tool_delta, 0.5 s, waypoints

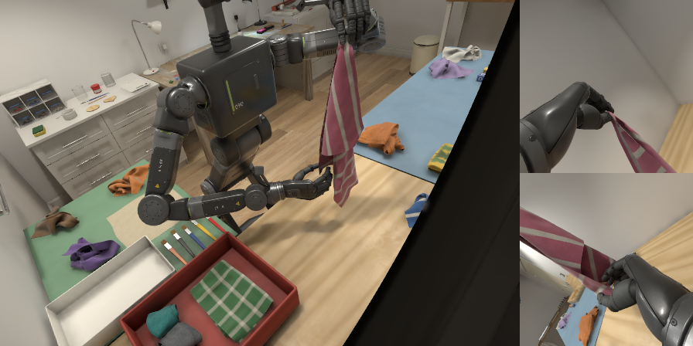R 87 617 716, 70 -5 71, 71 0 -71, 25, tips 15 28 124, 21 68 126, 4 68 125, -13 68 121, -27 70 109. L 154 237 706, -2 67 -74, 2 75 67, 0, tips 15 -43 124, 22 -53 126, 4 -51 126, -12 -47 121, -28 -49 110. Base. Camera 1619, -11 64 76, 99 17 0

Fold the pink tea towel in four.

R500500500500500500490t500508499i500492499m500495499r500496500l500496500 L500500500t502479491i497514494m501507497r500500500l500500500 B500500500
